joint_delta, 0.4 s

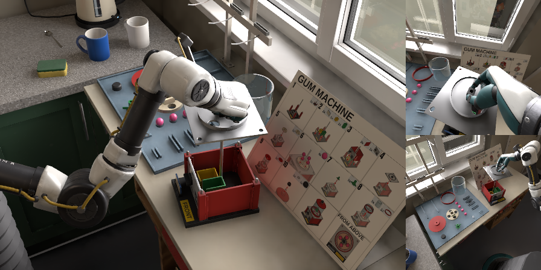R joints 55 43 90 46 -98 38, 575 -450 291, 22 41 -88, 89 -46 1, 6, tips 16 32 124, 15 61 125, 6 45 62, -10 43 56, -22 41 51. Torso joints 362. Base. Camera -37 -1048 969, 51 55 -66, 74 -68 0

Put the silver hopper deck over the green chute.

R465510510510528506494t503525491i505476490m500500500r500500499l501499500 B500500500
